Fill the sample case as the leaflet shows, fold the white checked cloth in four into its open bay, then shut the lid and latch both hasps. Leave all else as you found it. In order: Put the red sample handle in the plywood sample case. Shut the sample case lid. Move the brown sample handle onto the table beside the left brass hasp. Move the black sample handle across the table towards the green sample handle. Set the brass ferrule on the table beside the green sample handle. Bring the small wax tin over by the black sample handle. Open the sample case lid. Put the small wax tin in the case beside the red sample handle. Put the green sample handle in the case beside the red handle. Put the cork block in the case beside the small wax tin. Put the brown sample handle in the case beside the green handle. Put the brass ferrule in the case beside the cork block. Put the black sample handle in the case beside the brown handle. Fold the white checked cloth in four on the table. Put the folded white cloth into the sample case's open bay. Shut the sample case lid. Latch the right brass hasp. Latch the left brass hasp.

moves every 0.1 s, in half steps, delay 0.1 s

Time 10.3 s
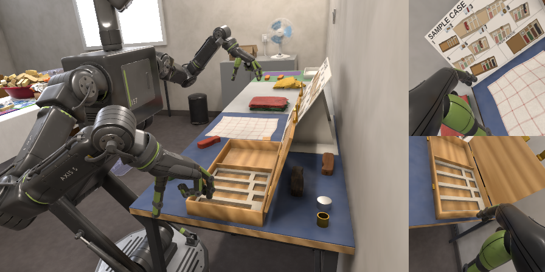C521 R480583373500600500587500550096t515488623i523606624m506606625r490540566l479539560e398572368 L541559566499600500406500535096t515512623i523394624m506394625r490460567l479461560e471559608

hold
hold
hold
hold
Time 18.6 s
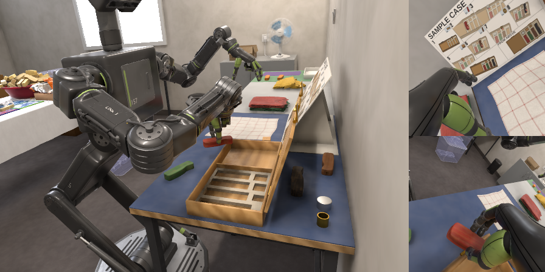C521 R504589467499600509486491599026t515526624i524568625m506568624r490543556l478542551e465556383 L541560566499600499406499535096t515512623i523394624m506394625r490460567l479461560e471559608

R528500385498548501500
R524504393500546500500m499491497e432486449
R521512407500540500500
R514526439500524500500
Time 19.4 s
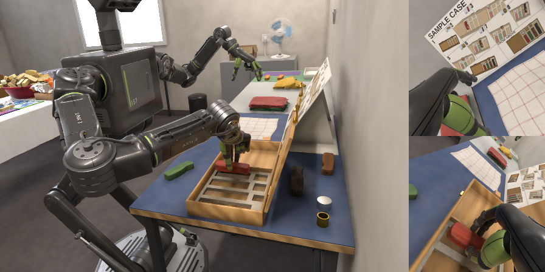C521 R512596435503600509533491594026t516527624i524568625m506568625r490543556l478542551e443555367 L541560566499600499406499535096t515512623i523394624m506394625r490460567l479461560e471559608

hold
R495500498499500498500
R495502498499500496500
R495506498
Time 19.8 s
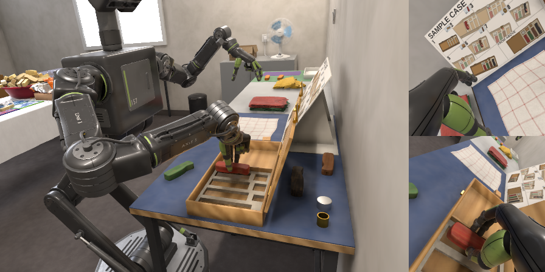C521 R512596434503600508533491594026t516527624i524568625m506568625r490543556l478542551e443555367 L541560566499600499406499535096t515512623i523394624m506394625r490460567l479461560e471559608

R497508499
R497510499
R497510499
R499508498
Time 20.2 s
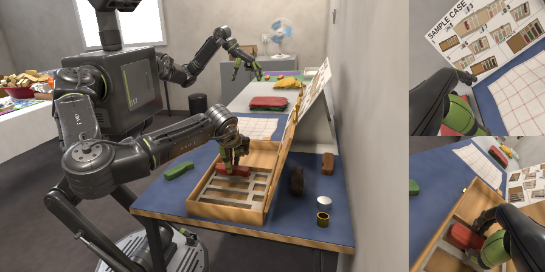C521 R512598434504600508533491594026t516527624i524568625m506568625r490543556l478542551e442556366 L541560566499600499406499535096t515512623i523394624m506394625r490460567l479461560e471559608

R499508498
hold
hold
hold
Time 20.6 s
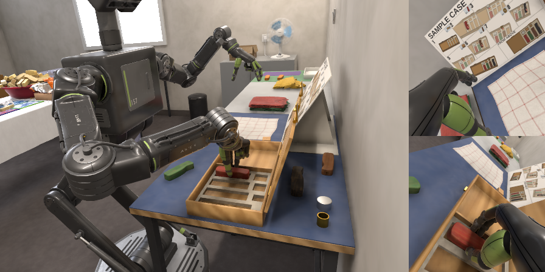C521 R512600434504600508533491594026t516527624i524568625m506568625r490543556l478542551e442557367 L541560566499600499406499535096t515512623i523394624m506394625r490460567l479461560e471559608

R497498499t501509498i499495499m500496499
Rt499500500i500499500m500499500
Rt500498500i500502500m500502500
Rt500497500i500504500m500504500
hold
Rt500498500m500502500r500499502l500499501
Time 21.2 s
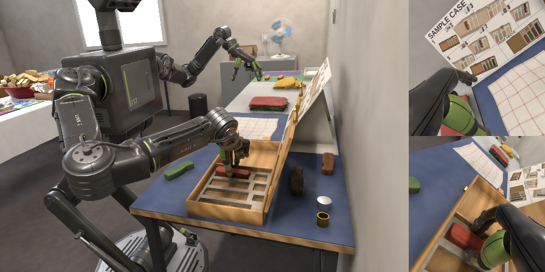C521 R512600434504600508533491594031t515524624i524571626m506570625r490543556l478542551e442557367 L541560566499600499406499535096t515512623i523394624m506394625r490460567l479461560e471559608

Rt500498500r500498504l500499504
Rr500499503l500499503
Rt500498500m500501500r500499506l501499505
R499496498
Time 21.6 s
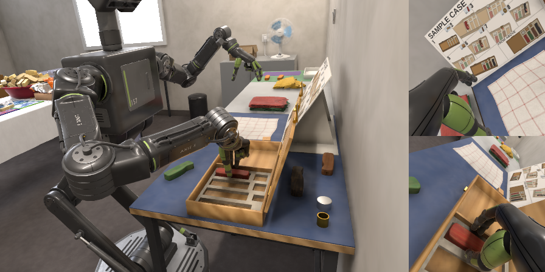C521 R512600434504600508533491594035t515522624i524573626m506572625r490541559l478541554e442557367 L541560566499600499406499535096t515512623i523394624m506394625r490460567l479461560e471559608

R499482498r500500504l500500503
R499462498500502500500r500500502l500500502
R507442497502512499500t500498500i500502500m500501500r500500502
R521424492504528499500
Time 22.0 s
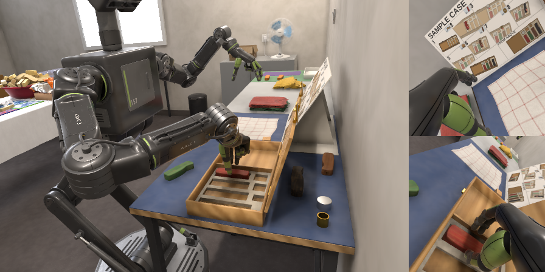C521 R512596434504600508533491594037t515521624i524573626m506573625r490541564l478540558e443556366 L541560566499600499406499535096t515512623i523394624m506394625r490460567l479461560e471559608

R533414490504542499500i500501500l501500501e505456490
R541412489504550499500r500499501
R545414488503556497500
R545414488505558496500l500499501
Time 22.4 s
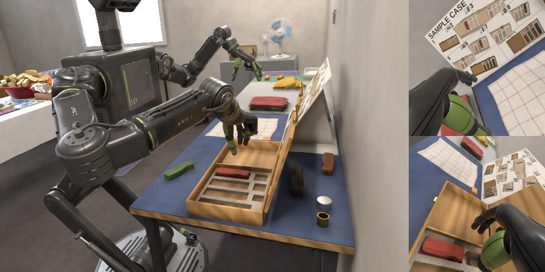C521 R519579433508599508558489581040t515519624i524574626m506574625r490541565l479540559e444547365 L541560566499600499406499535096t515512623i523394624m506394625r490460567l479461560e471559608

R546412487505558496500
R546414487505556496500
R545414488503556497500
R545414488502558495500
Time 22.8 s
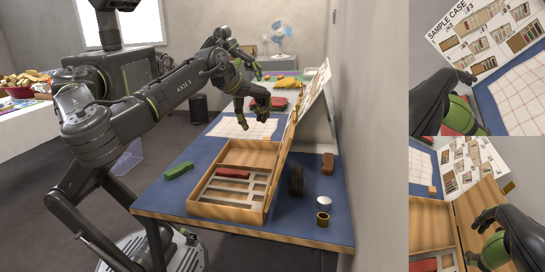C521 R529560430514599507586485549040t515519624i524574626m506574625r490540566l478539560e449539366 L541560566499600499406499535096t515512623i523394624m506394625r490460567l479461560e471559608

R545416488502558495500
R543418488502554495500
R539426490500548496500e540446534
R531440493500540496500e534446534
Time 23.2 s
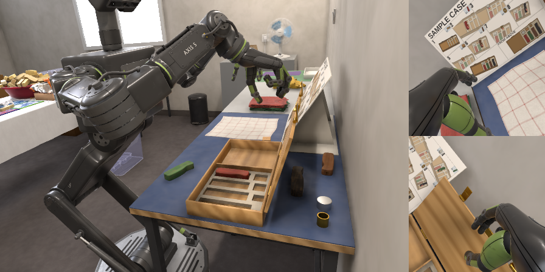C521 R540542427519598502598481510040t515519624i524574626m506574625r490540566l478539560e458528372 L541560566499600499406499535096t515512623i523394624m506394625r490460567l479461560e471559608

R519460495499528496500e522464524
R505482496e511484513
Re503498503
R497498497
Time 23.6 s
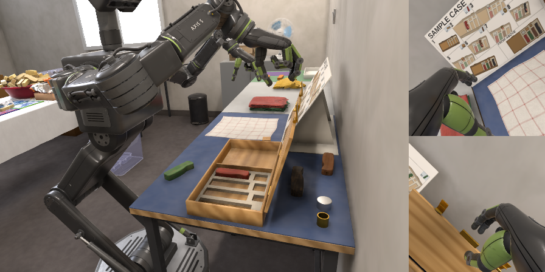C521 R545534426521598498597479489040t515519624i524574626m506574625r490540566l478539560e463520377 L542560566499600499406499535096t515512623i523394624m506394625r490460567l479461560e471559608

R497498499
R509498497
R530498489
R547504478
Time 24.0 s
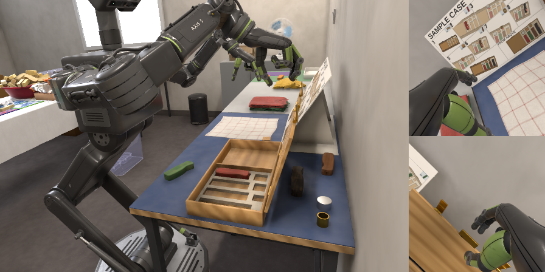C521 R546533426521598498597479489040t515519624i524574626m506574625r490540566l478539560e463520377 L541560566499600499406499535096t515512623i523394624m506394625r490460567l479461560e471559608

R559514474
R545530479
R518548491
R496558500
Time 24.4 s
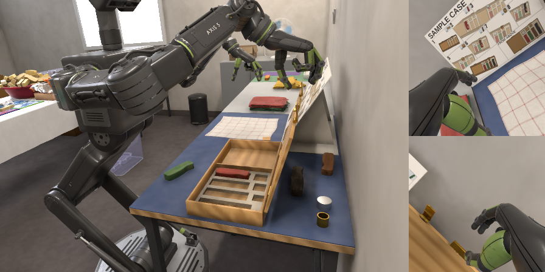C521 R557537421520598498597480489040t515519624i524574626m506574625r490540566l478539560e467523380 L542560566499600499406499535096t515512623i523394624m506394625r490460567l479461560e471559608

R487554500
R484542502t500504500i500494500m500495500
R478526504501500497500
R467512508500500496500t500504501i500495500m500495500e480504482
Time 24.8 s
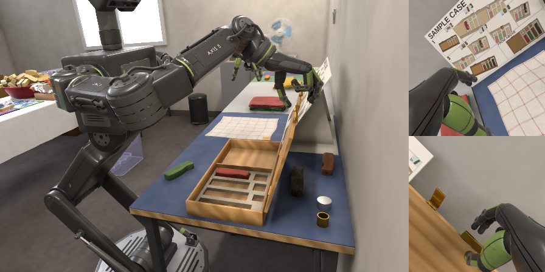C521 R555549422521598497597479489038t515520624i524573626m506573625r490540566l478539560e465529378 L541560566499600499406499535096t515512623i523394624m506394625r490460567l479461560e471559608

R452498514500500494500t500503501
R437492519500500494500t500503499i500497499m500498499l501500499
R425494523499500492500t500502500i500499500m501500500l501500500
R419500528498496488500t500500499i500501500m500501500
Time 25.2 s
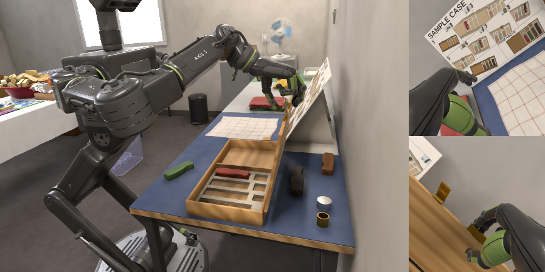C521 R546550425525597497596475489029t515525625i524569626m506568625r490540566l479539560e461530373 L541560566499600499406499535096t515512623i523394624m506394625r490460567l479461560e471559608

R414508532500490487500t500499500i500501500
R409520532501484487500t500498500i500501500m500502500e455516472
R409530532501482485500
R413540530501480485500i500501500
